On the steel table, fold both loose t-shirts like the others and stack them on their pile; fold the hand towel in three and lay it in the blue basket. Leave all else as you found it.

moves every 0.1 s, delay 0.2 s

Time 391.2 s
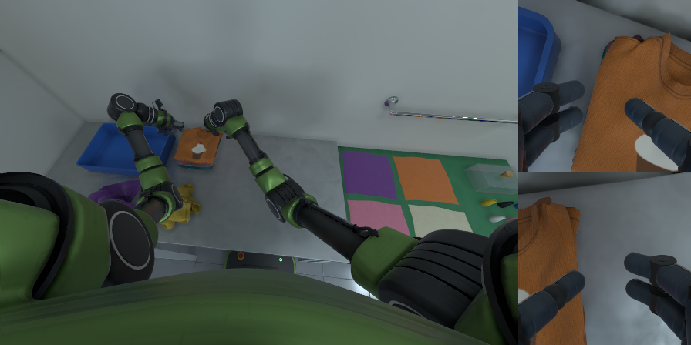C561 R457661385503594534599502486031t500476645i512523646m488524646e516632294 L402661393504594535599492510031t500525646i512476647m488476646e417641300 E505562

R526485464505498498500 L539485477507495497500
R524488467504499499500 L535488479506496497500
R520491471503499499500 L529491482505497498500
R515495479 L521493487
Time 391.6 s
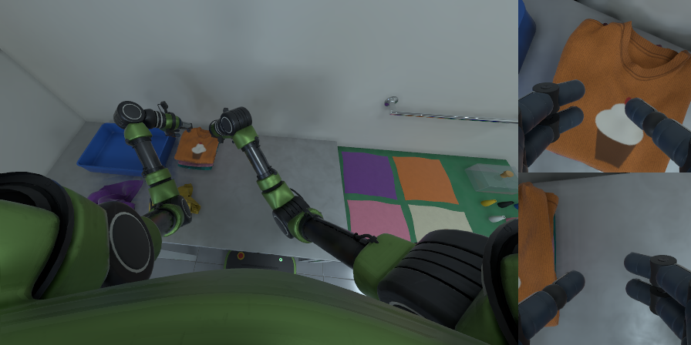C561 R466655372504591541599501489031t500476645i512523646m488524646e523643282 L415655385504590544598488515031t500525645i512476647m488476646e426649288 E505562

R510497486502500499500 L515496491502499499500
R506498493
L504498498
hold
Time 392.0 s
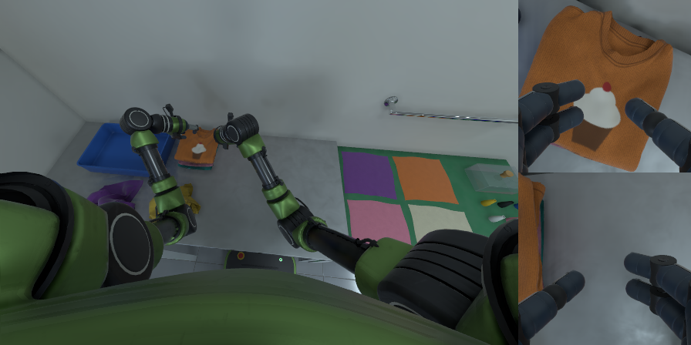C561 R470654367505590543599500489031t500476645i512523646m488524646e526646278 L421654381505588546598486517031t500525645i512476647m488476646e428651284 E505562

hold
hold
B497502501
B488506504
B475513509
